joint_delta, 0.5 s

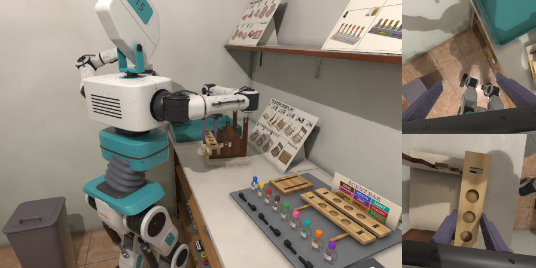R joints 87 29 -90 96 -92 89 25, 462 -105 904, -1 0 -100, -68 73 0, 52. L joints 123 61 -91 116 -62 107 -90, 352 266 1116, 0 0 -100, 50 -86 0, 128. Torso joints 358. Base. Camera -590 -781 1407, 77 53 -36, 57 -82 -1

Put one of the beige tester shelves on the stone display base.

R491505497492492489488490 B500500500
